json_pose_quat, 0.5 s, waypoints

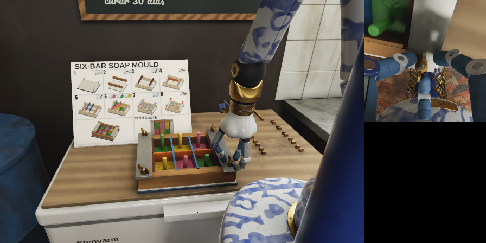R 330 97 941, 3 4 -100, -30 -95 -4, 29, tips 0 -21 146, 18 10 146, -23 11 146. Base. Camera -184 301 1336, 88 -11 -46, -12 -99 1
{"arm": {"position": [0.330, 0.097, 0.941], "rotation": [0.020, -0.988, 0.152, -0.010], "gripper": 0.029, "thumb": [0.000, -0.021, 0.146], "index": [0.018, 0.010, 0.146], "middle": [-0.023, 0.011, 0.146]}, "base": [0.000, 0.000, 0.000]}

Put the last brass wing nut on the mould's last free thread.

{"arm": {"position": [0.328, 0.098, 0.954], "rotation": [0.008, -0.989, 0.146, -0.008], "gripper": 0.031, "thumb": [0.000, -0.022, 0.147]}}
